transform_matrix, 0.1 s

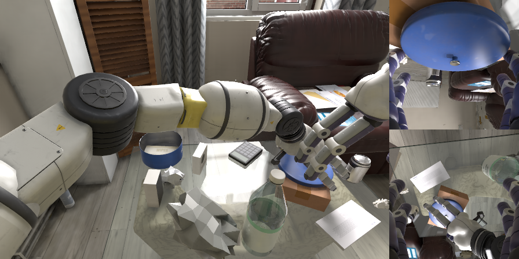R 631 -342 736, 0 0 -100, -8 100 0, 202, tips 29 -117 235, 29 116 235, -29 116 235, -29 -116 235. L 877 -386 528, 33 -57 -75, 87 50 0, 202, tips 29 117 234, 29 -117 234, -29 -117 234, -29 117 234. Camera 231 8 1083, 82 8 -56, 9 -100 0
right matrix: -0.997 -0.080 0.000 0.631 -0.080 0.997 0.000 -0.342 0.000 0.000 -1.000 0.736; gripper: 0.202; thumb: 0.029 -0.117 0.235; index: 0.029 0.116 0.235; middle: -0.029 0.116 0.235; ring: -0.029 -0.116 0.235
left matrix: -0.375 0.868 0.326 0.877 0.651 0.496 -0.574 -0.386 -0.660 -0.003 -0.751 0.528; gripper: 0.202; thumb: 0.029 0.117 0.234; index: 0.029 -0.117 0.234; middle: -0.029 -0.117 0.234; ring: -0.029 0.117 0.234

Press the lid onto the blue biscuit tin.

left matrix: -0.375 0.868 0.326 0.877 0.652 0.497 -0.573 -0.386 -0.659 -0.002 -0.752 0.528; index: 0.029 -0.116 0.234
